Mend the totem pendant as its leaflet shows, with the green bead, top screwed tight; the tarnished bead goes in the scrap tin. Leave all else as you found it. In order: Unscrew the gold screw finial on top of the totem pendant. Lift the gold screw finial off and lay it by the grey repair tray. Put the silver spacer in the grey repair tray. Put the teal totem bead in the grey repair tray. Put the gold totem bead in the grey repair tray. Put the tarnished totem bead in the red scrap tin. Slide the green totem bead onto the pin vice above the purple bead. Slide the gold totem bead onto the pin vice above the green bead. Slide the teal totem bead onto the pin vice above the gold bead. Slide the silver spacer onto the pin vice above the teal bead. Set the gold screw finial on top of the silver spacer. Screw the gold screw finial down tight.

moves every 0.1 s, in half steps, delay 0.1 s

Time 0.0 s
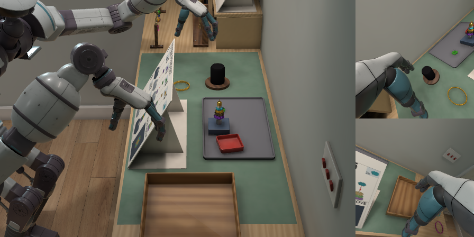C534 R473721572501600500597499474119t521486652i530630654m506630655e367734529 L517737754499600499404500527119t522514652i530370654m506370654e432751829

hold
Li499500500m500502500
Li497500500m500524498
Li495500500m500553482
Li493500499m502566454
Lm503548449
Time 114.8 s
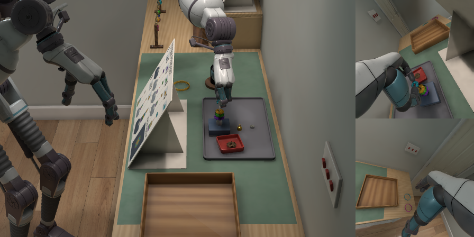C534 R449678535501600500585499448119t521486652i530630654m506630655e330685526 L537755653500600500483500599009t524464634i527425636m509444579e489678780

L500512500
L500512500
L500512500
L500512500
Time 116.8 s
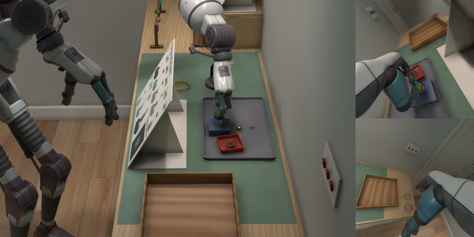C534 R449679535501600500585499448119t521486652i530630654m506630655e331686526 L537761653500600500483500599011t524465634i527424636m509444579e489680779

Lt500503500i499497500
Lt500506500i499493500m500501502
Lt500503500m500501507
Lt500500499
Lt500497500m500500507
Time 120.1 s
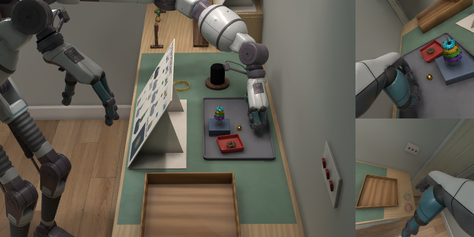C534 R449679535501600500585499448119t521486652i530630654m506630655e331686526 L567782656500600500483500599006t524462634i526424636m509446593e493696762

L500504500t500497500i501505500
Lt500496500i501505500
Lt500495500i500505500
Lt500499499i500501499
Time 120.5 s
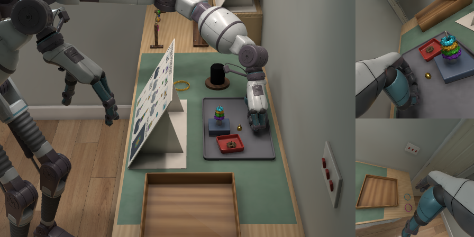C534 R449678535501600500585499448119t521486652i530630654m506630655e331686526 L567783656500600500483500599002t524460634i527429636m509446593e492696762

L500502500t500498498i500503498m500500498
Lt501497497i501503497m500500496
Lt501495498i501505498
Lt501494498m500500496
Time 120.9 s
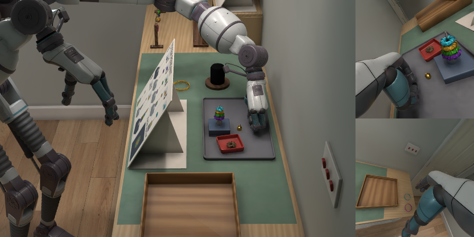C534 R449679535501600500585499448119t521486652i530630654m506630655e331686526 L567783656500600500483500599001t524459633i527430635m509446591e492696762

Li501506498m500500496
L500490500t501493497i501506497m500500496
L500474500i501507497m500500496
L497446499e503468512
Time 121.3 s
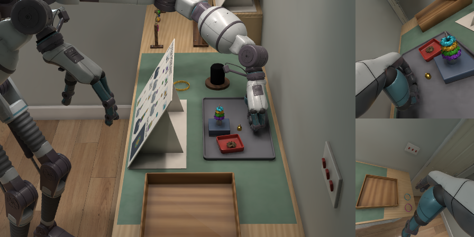C534 R449679535501600500585499448119t521486652i530630654m506630655e331686526 L567782656500600500483500599001t524459634i527430636m509446586e492696762

L490422499m500500496e501454521
L472408497e500448529
L456408495m500500497e495450537
L439416494499500503500m500499498e491452544
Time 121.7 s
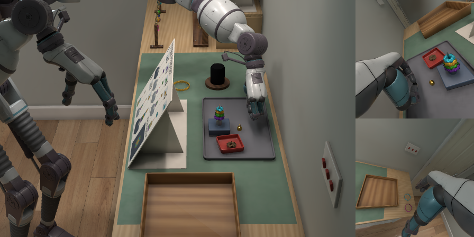C534 R449678535501600500585499448119t521486652i530630654m506630655e331685526 L565768656501600500483500598001t524459634i527430636m509446581e493688766

L428424492
L418440491
L411456488
L420486490
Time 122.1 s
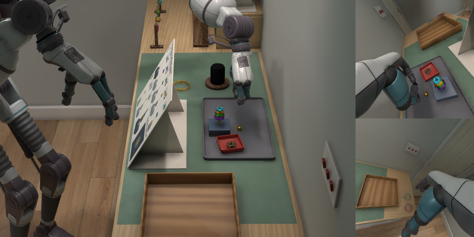C534 R449679535501600500585499448119t521486652i530630654m506630655e331686526 L551752654500600500482500598002t524459634i527430636m509445580e490679776

L440512491e494492516
L466526496
L486520497m500499499
L498514501t500494497i501506496
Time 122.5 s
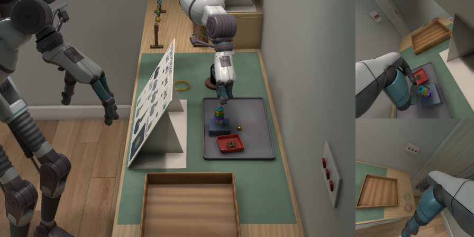C534 R449678535501600500585499448119t521486652i530630654m506630655e330685526 L538753652500600500483500598002t524459634i527430636m509445580e489677780

Lt500496498i501504497
Lt500496499i501504498m500501501
Lm500501503
hold
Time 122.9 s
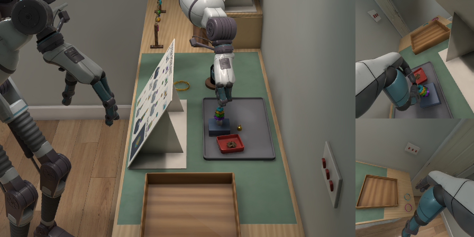C534 R449678535501600500585499448119t521486652i530630654m506630655e330685526 L538754653499600500483500598002t524460634i527430636m509445579e489677780

Lm500500502
L499502503
hold
L499504503
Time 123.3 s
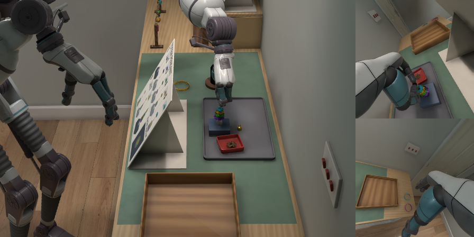C534 R449679535501600500585499448119t521486652i530630654m506630655e330685526 L537754653499600500483500599002t524459634i527430636m509445582e489678780

L500506500
L500508500
L500508500
L500510500
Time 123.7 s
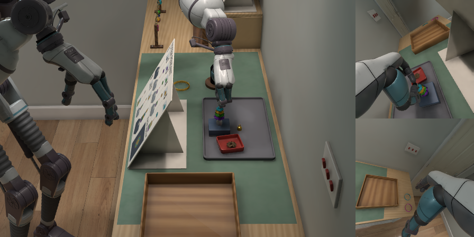C534 R449679535501600500585499448119t521486652i530630654m506630655e330685526 L537755653499600500483500599002t524459634i527430636m509445582e489678780

L500512500
L500514500
L500514500
L500510500
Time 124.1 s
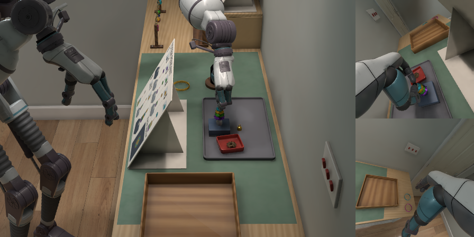C534 R449678535501600500585499448119t521486652i530630654m506630655e330685526 L537757653499600500483500599002t524459634i527430636m509445582e489679780

hold
Lt501496498m500500501
Lt501495498m500500499
hold
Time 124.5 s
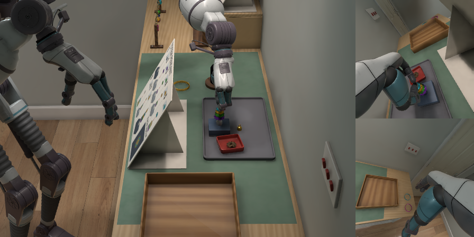C534 R449678535501600500585499448119t521486652i530630654m506630655e330685526 L537758653499600500483500598002t524459634i527430636m509445582e489679780

Lt500498499i500502499m500500499
Lt500501500i500501500m500500501
Li500499500
Lt500501500
Lt500502500i500498500
Lt500502500i500497500
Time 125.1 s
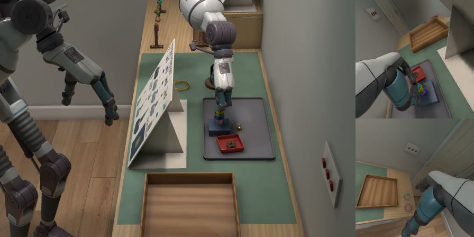C534 R449679535501600500585499448119t521486652i530630654m506630655e330685526 L537758653499600500483500599004t524461634i527429636m509445582e489680780

Lt500505500i499494500m500500501
Lt500503500i499493500m500501505
Lt501500500m500500507
Lt501498500m500500507
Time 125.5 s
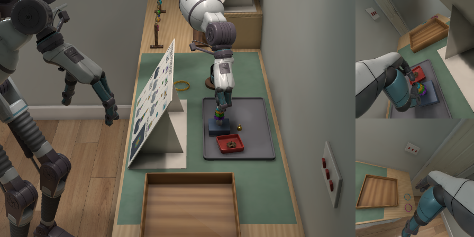C534 R449678535501600500585499448119t521486652i530630654m506630655e330685526 L537758653499600500483500599010t524464634i526422636m509446587e489680780

Lt500497499i500500499m500500505
Lm500500504
Lt500499500
hold
hold
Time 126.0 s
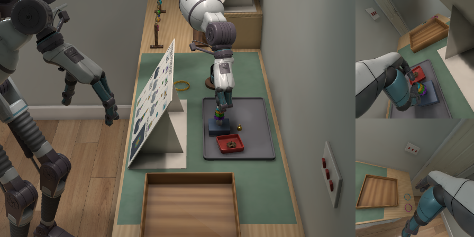C534 R449678535501600500585499448119t521486652i530630654m506630655e330685526 L537758653499600500483500598008t524461633i526422635m509445593e489680780

Le502486496
Le502472496
Le503462491
L499500498e502460492
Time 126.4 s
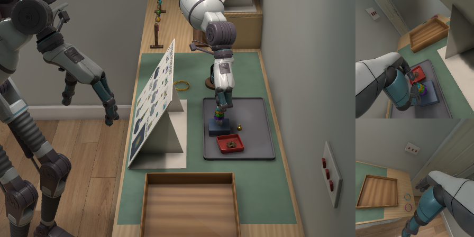C534 R449679535501600500585499448119t521486652i530630654m506630655e331686526 L537758653499600500483500598008t524461633i526422635m509445593e489677779

Le502462489
Le502466489
hold
hold
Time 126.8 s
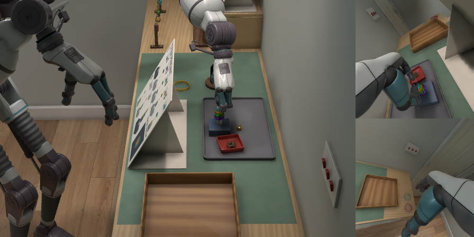C534 R449679535501600500585499448119t521486652i530630654m506630655e331686526 L537758653500600500483500598008t524461633i526422635m509445593e490668777

hold
hold
L500484500t500502500i500498500
L503470501t500505500i499495500
L514460500502498499500t500506500i499494500e499480498
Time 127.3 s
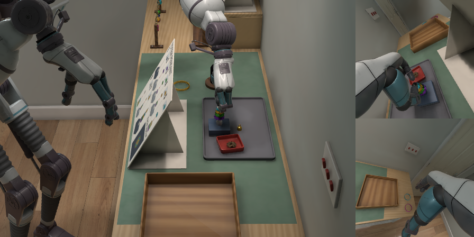C534 R449679535501600500585499448119t521486652i530630654m506630655e331686526 L538756653500600500483500598009t524462633i526421635m509445593e489668777

L531470504e502486492
L552498502500496500500e507504481
L564534504500494500500e512524471
L566562503500494500500e513536468
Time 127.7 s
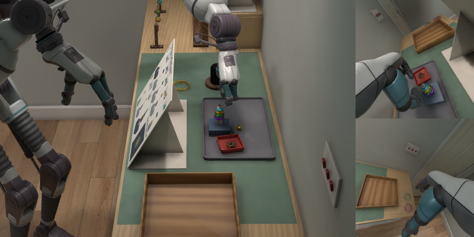C534 R449678535501600500585499448119t521486652i530630654m506630655e330685526 L545753654500600500480500598017t524467633i525416635m509445593e491668774

L559576502500494500500e513544465
L543582503499494498500e510544472
L529574500499494498500e506536477
L513562501499494498500
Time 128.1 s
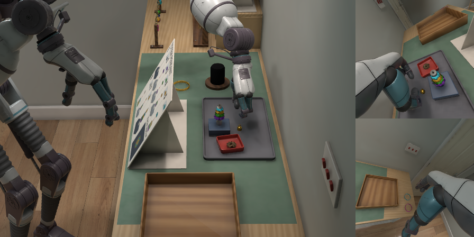C534 R449679535501600500585499448119t521486652i530630654m506630655e331686526 L555766654499600500477500597017t524468633i525416635m509445593e492675769

L503544501
L501522502
hold
hold
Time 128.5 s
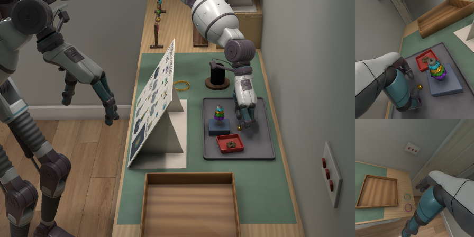C534 R449679535501600500585499448119t521486652i530630654m506630655e331686526 L557776654500600500474500597017t524468633i525416635m509445593e493680767

hold
L496512498t500498500i500502500
L492524495t500495500i501505500
L491530497
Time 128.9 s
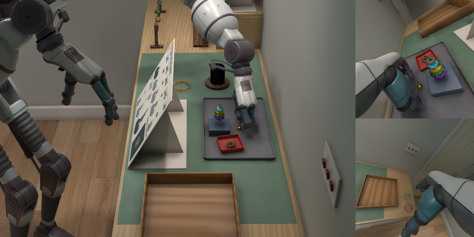C534 R449678535501600500585499448119t521486652i530630654m506630655e331686526 L557777654500600500475500597015t524467633i526417635m509445593e493680767

L494524499i501505500
L497516499i500505500
L500508500t500499500i500505500
Lt500498500i500505500
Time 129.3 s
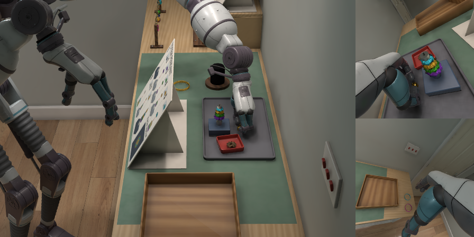C534 R449679535501600500585499448119t521486652i530630654m506630655e331686526 L556782654500600500474500597008t524462634i526423635m509445593e493682766

Lt500497500i501505500
Lt500496500i501505500
Lt500496499i501505500
Lt500500499i499500500
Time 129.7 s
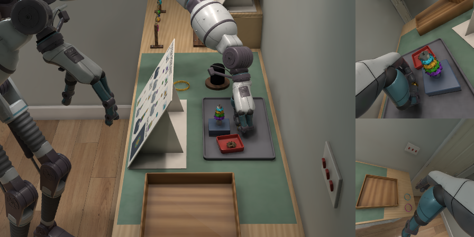C534 R449678535501600500585499448119t521486652i530630654m506630655e331686526 L556782654500600500474500597002t524460634i527429636m509445593e493683766

Lt500498498i500502498m500500499
L500502500t501496498i501504497m500501496
Lt501494498i501506497
L500498500m500500496
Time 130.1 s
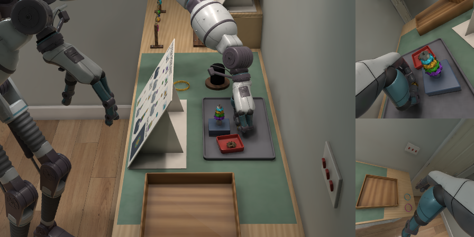C534 R449679535501600500585499448119t521486652i530630654m506630655e331686526 L556782654500600500474500597002t524460633i527429635m509446590e493683766

L500484500t500493498i501507497m500500496e500480500
L500466500m500500496e501472502
L496440498m500500496e499468510
L491428501502502499500t500495498i501506497m500500496e496468519
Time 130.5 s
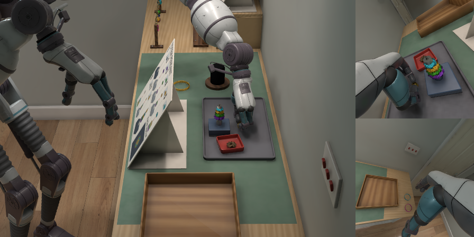C534 R449679535501600500585499448119t521486652i530630654m506630655e331686526 L555776654500600500475500597002t525459634i527429636m509446585e493678767

L484412498500504500500i501505497m500500496e494460523
L473412499501506502500t500496498m500500496e492452522
L460414497501506502500t500495498m500499497
L453420497500506500500i501506497m500499498
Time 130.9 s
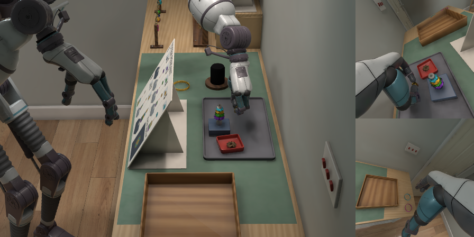C534 R449678535501600500585499448119t521486652i530630654m506630655e331686526 L551760653500600500477500597002t524459634i527429636m509446580e492672771

L446440497500506500500t500494497m500499499
L446462497501506502500i501507497
L455494496501506502500
L469516496e497498507
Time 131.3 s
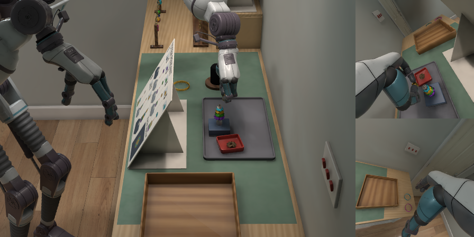C534 R449678535501600500585499448119t521486652i530630654m506630655e331686526 L540749652501600500482500598002t524459633i527429636m509444579e489665777

L483526499t500495498i501506497e500502500
L496518500t500497498i501504497e500502500
Lt500497499i501503498m500500501
Lm500500502
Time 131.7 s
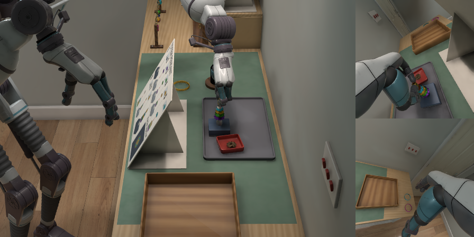C534 R449679535501600500585499448119t521486652i530630654m506630655e330686526 L538753653500600500482500598003t524460633i527429636m509444579e489665777

Lm500500503
hold
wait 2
L501502502
L501504502
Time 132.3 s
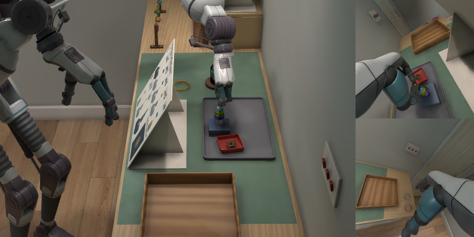C534 R449679535501600500585499448119t521486652i530630654m506630655e330686526 L538753653500600500482500598003t524460634i527429636m509444582e489665777

L501506502
L500506500
L500506500
L500510500i500504498m500501501
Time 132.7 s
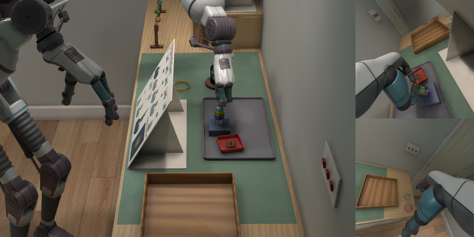C534 R449678535501600500585499448119t521486652i530630654m506630655e331685526 L538754653500600500482500598003t524460634i527429636m509444582e489666777

L500514500m500501500
L500500500t500495498i501505497m500500498
Li501506497m500499497
hold
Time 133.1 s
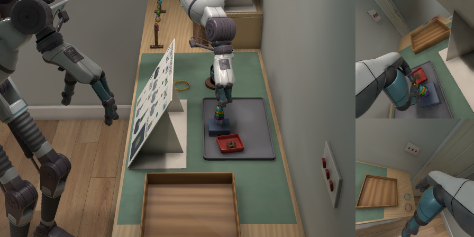C534 R449679535501600500585499448119t521486652i530630654m506630655e330686526 L538754653500600500482500598002t524460633i527429635m509445581e489666777

Lm500500498
hold
hold
hold
hold
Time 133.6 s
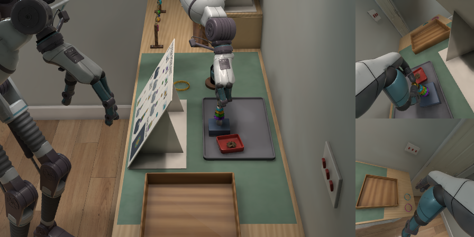C534 R449678535501600500585499448119t521486652i530630654m506630655e331685526 L538754653500600500482500598002t524460633i527429635m509445579e489666777

hold
L498498501
L498496501
L500494500
hold
L500496500
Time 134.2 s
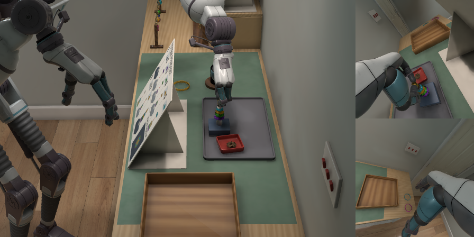C534 R449678535501600500585499448119t521486652i530630654m506630655e331685526 L538753653500600500482500598002t524460633i527429635m509445579e489666777

hold
L500496500
L500496500
L500496500
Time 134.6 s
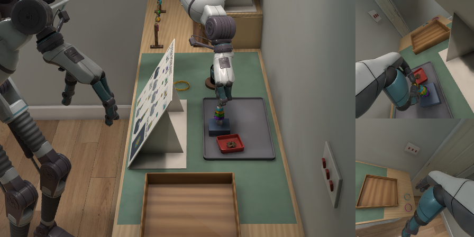C534 R449679535501600500585499448119t521486652i530630654m506630655e331686526 L538753653500600500482500598002t524460633i527429635m509445579e489666777

L500496500
L500496500
hold
hold
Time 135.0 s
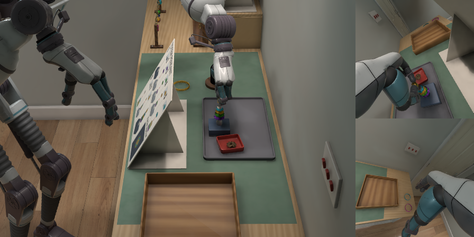C534 R449679535501600500585499448119t521486652i530630654m506630655e331685526 L538752653500600500482500598002t524460633i527429635m509445579e489665777

L509496503500502500500
L519492507
L520500506
L517510504
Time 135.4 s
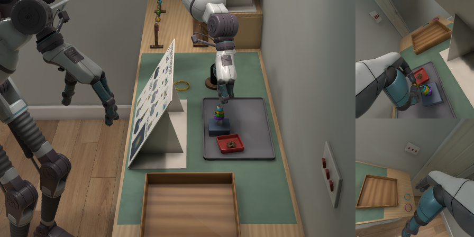C534 R449678535501600500585499448119t521486652i530630654m506630655e331685526 L540751654500600500483500599002t524460633i527429635m509445579e489666777

L508512502
hold
hold
hold
L494494499
